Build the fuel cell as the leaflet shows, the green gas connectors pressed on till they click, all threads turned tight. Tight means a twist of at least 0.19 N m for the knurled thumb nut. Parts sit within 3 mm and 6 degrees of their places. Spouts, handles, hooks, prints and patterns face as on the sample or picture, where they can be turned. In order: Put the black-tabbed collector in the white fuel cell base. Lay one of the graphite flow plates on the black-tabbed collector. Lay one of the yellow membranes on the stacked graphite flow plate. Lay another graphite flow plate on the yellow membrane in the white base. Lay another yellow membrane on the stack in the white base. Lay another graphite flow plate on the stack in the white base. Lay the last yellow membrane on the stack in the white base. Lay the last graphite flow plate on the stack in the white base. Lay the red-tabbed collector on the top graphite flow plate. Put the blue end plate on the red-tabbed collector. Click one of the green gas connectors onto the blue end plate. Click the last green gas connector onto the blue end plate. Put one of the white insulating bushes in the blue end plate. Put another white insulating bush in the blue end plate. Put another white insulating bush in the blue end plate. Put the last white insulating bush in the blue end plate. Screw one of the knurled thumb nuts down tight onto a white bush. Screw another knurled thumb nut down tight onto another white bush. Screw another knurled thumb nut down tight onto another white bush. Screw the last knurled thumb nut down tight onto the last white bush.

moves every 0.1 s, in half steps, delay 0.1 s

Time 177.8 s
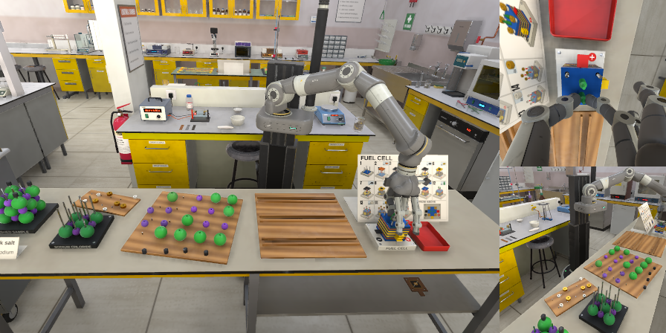C529 R642661457500600490504490401005t500485674i530597675m500513677r470598675e610555549

R502520501
R502520501
hold
hold
R502514501
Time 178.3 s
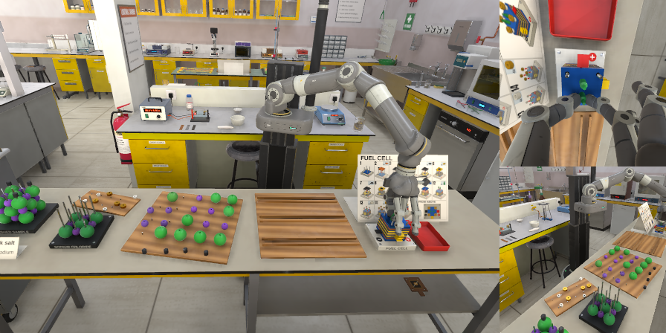C529 R642661457500600490504490401004t500485674i530595676m500513677r470595676e610555549

R502506501
R502502501
R502496501
hold
hold
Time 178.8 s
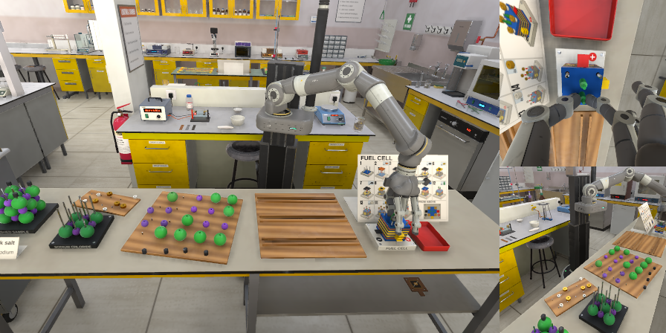C529 R642661457500600491504491401005t500485674i530595676m500513678r470595676e610554549

hold
Rt500514494m500475488
R500500500t500501500m500499500
Rt500499500m500501500
R500498500t500498500m500502500
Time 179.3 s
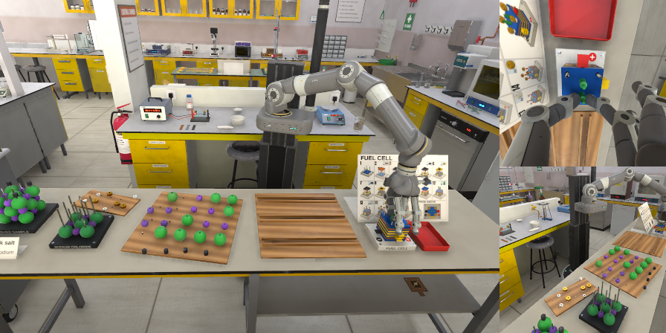C529 R642661457500600491504491401007t500483675i530595676m500514678r470595676e610554549

R500482500503500500500t500497499m500503499
R500466500506500499500t500492500i500509496m500509499r500508496
R498456499510500500500t500491501i500519490m500509500r500519490
R500456497514500501500t500494501i500520489m500507500r500520489
R500472497512500501500t500497501i500516489r500519488
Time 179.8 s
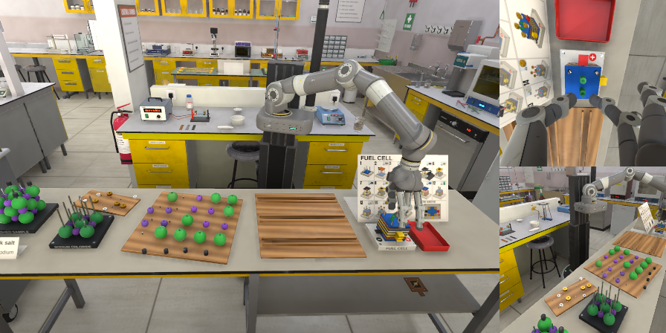C529 R642653457500600496504496400024t500476675i530607670m500523678r470607670e608553548

Ri500511491r500512490
Rt500499501i500505496r500508493
Ri500508493r500505495
Rt500499501i500505496m500500501
Rt500490504i500504497m500509504
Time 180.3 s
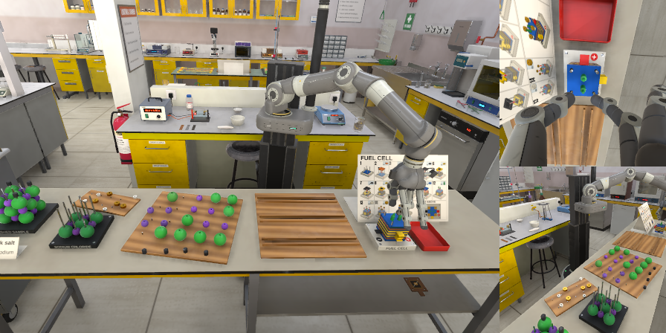C529 R642651457500600500504500400028t500474676i530619662m500525678r470623658e606555545

Rt500469507i500503497m500530506r500501499
Rt500448504i500504496m500551503
Rt500444497i500505496m500555497r500501500
Rt500459493m500539494
Rt500476493
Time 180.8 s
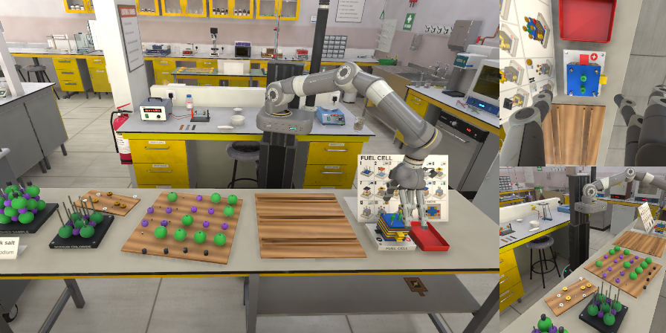C529 R642651457500600500504500400132t500423681i530622660m500579682r470625656e606555545

Rt500488496
Rt500494498
R498498499500498500500t500503499m500497499
R491492496500484500500t500512500m500489500
R483486490500470500500m500489500
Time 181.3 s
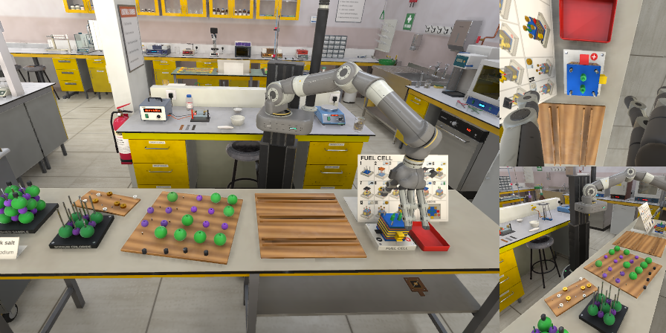C529 R642650457500600500507500400152t500410677i530625657m500588678r470625657e606555545

R478484486501464498500t500510499m500489500
R478486486501462498500t500508499m500490499
R480486487500464500500t500507499m500490499
R483486490500468500500t500506500m500489500
R488490493500480500500t500507500m500488500e497498498
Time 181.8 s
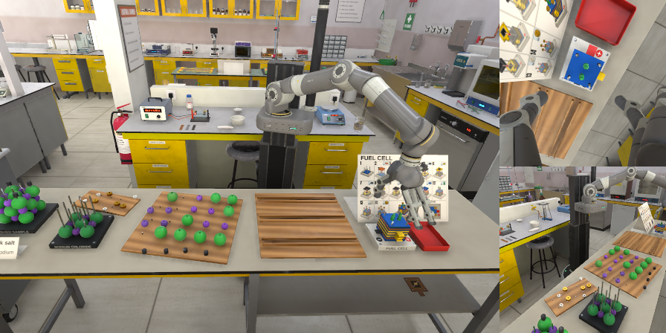C529 R636646453500600500540500409121t500424676i530625657m500569678r470625657e601552542

Rt500507500m500488500
Rt500508500m500488500
Rt500508500m500488500
Rt500509500m500488498
Rt500509500m500488493
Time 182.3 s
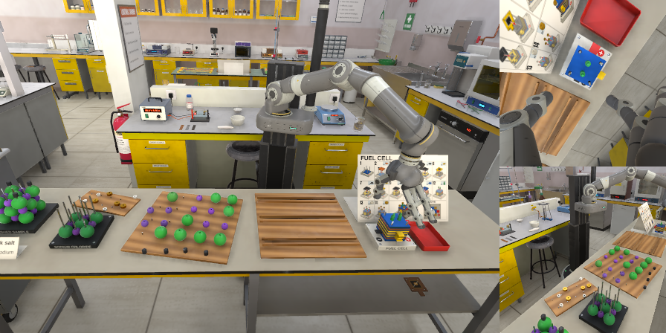C529 R635646453500600500546500411094t500434676i530625657m500552678r470625657e601552542

Rt500510500m500488487
Rt500510499m500488484
R500500500t500510500m500489489
Rt500509498m500490494
Rt500512491m500490499
